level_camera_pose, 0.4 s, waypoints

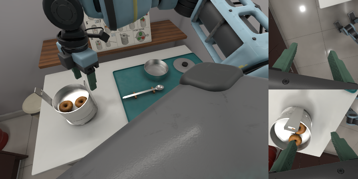R -165 304 258, -10 99 -11, 79 1 -62, 69. L -431 250 -79, 0 100 0, 99 0 -15, 62. Base. Head -39 54. Camera 568, 0 81 59, 100 0 0
R459576314490599489579501438069 L392563230500600500599500485062 B500500500 E500500

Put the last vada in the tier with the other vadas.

R494588323494600492582500443069
